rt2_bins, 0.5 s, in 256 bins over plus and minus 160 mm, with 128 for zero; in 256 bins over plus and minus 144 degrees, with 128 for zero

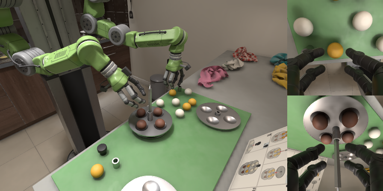R 491 38 162, 47 40 -78, -65 76 0, 35, tips 18 -25 147, 18 26 147, -18 25 146, -18 -25 147. L 454 341 88, 0 0 -100, -11 -99 0, 37, tips 19 26 146, 18 -27 146, -18 -26 146, -18 26 146. Base. Camera 852 -306 503, -59 60 -55, 73 68 -3

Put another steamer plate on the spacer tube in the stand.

0 163 84 103 128 128 128 184 128 128 128 128 128 128 128 128 128 128 128 128 128 128 128 128 128 128 180 128 128 128 128 128 128 128 128 128 128 128 128 128 128 128
